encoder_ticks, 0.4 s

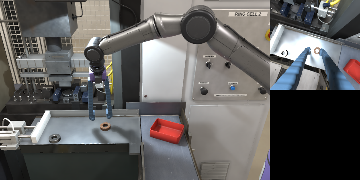R joints -29 53 61 -14 60 70, 896 371 101, 20 -13 -97, -57 -82 0, 61. Torso joints 207. Camera 13 1017 833, 61 -63 -47, -72 -69 0
1723,2646,2745,1886,2735,2842,61,207

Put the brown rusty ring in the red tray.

1737,2661,2750,1878,2738,2944,82,207
